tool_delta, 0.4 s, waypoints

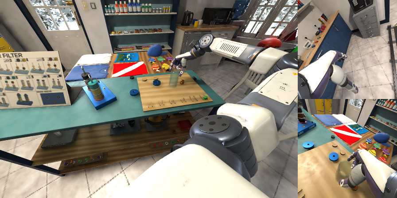R 176 325 596, -28 94 -20, -58 1 82, 47, tips 15 4 124, 15 89 126, 6 44 74, -10 40 66, -22 39 60. L -569 242 -544, 0 100 0, 64 0 77, 96, tips 15 12 123, 21 -106 124, 4 -106 125, -13 -107 122, -28 -104 102. Base. Head -43 44. Camera 446, 0 69 72, 100 0 0

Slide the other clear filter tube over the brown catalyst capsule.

R500500500500500500483t500510501i500492500m500500499r500500500l500500500 L500500500
